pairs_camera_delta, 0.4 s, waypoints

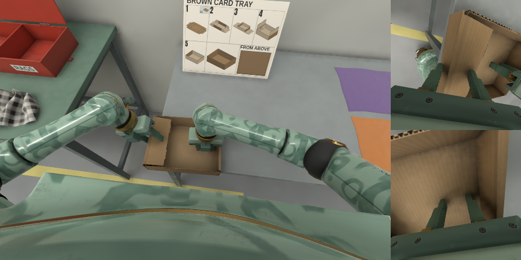R 36 69 646, 1 47 88, 100 5 -3, 39. L -152 33 611, 40 43 81, 91 -13 -39, 51. Base. Head 7 63. Camera 1401, 0 -46 -89

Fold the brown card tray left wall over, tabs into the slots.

R: position x=+1 y=+5 z=+9 rotation rx=-0.6 ry=+0.7 rz=+0.0 grip=+1 | L: position x=+1 y=+4 z=+11 rotation rx=+0.6 ry=-6.5 rz=+3.3 grip=-8 | base forward=+0 left=+0 turn_left=+0.1 | head pan=-0.4 tilt=+0.0
